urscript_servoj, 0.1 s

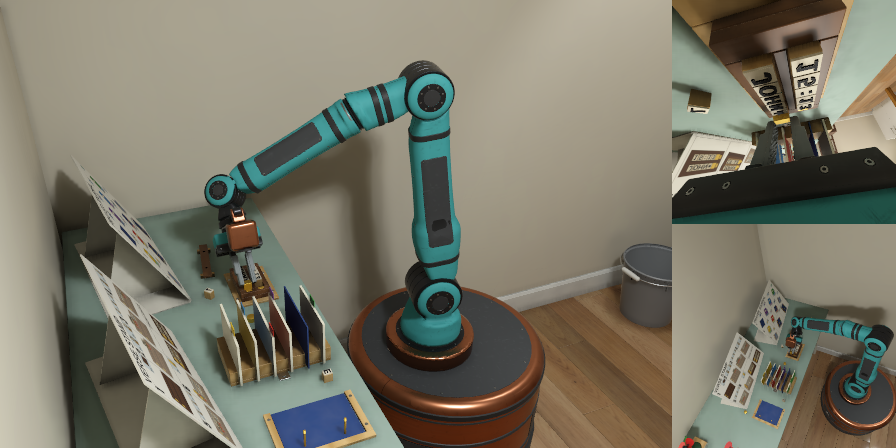R joints 17 1 119 44 77 -120, 605 -12 54, 5 70 -72, -100 7 0, 19. Camera 983 1247 960, -38 -78 -50, -90 44 -1
servoj([0.3043, 0.0247, 2.0727, 0.7700, 1.3462, -2.0991])
rq_move(211)

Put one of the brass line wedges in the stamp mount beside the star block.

servoj([0.3046, 0.0302, 2.0770, 0.7715, 1.3390, -2.1068])
rq_move(255)
